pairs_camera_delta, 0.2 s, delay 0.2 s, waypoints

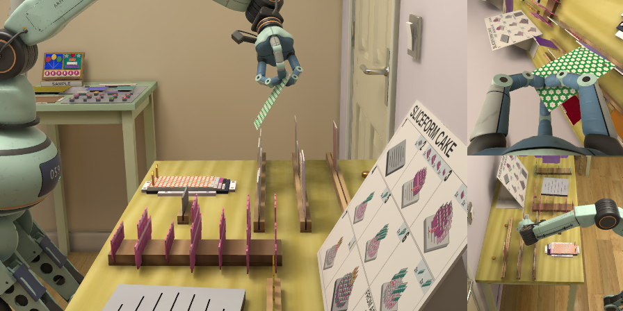R 105 -160 1389, 13 76 -63, 15 62 77, 3, tips 0 -10 133, 9 3 133, -7 4 143. Base. Camera 463, -2 -96 -27

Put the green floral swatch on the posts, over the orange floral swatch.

position x=-49 y=+56 z=+26 rotation rx=-0.4 ry=-3.0 rz=+16.7 grip=-3 thumb thumb_x=+0 thumb_y=+1 thumb_z=+0 index index_x=-1 index_y=+1 index_z=+0 middle middle_x=+7 middle_y=-4 middle_z=-5 | base forward=+0 left=+0 turn_left=+0.0
